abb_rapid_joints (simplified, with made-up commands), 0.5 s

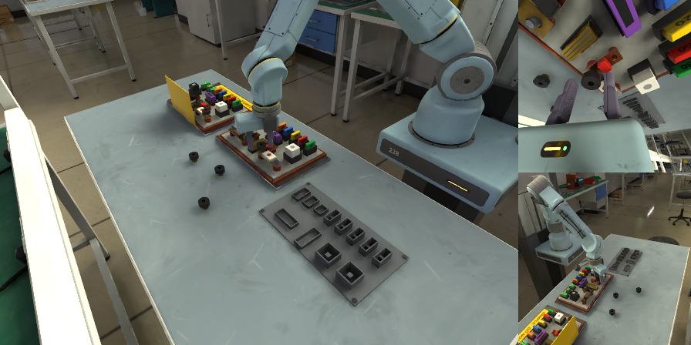R joints 55 43 38 110 -52 49 -71, 490 -225 66, 0 0 -100, -91 41 0, 41. Torso joints 491. Base. Camera 871 320 533, -41 -64 -65, -81 58 -6
MoveAbsJ [54.6,42.6,38.3,109.5,-52.1,48.7,-71.4], v10, fine, tool0;
g_MoveTo 41.0;
Set_torso [490.6];
Set_base [0.0,0.0,0.0];

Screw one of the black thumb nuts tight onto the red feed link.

MoveAbsJ [62.9,48.3,49.6,107.4,-64.3,56.8,-123.7], v100, fine, tool0;
Set_base [0.0,0.2,0.0];
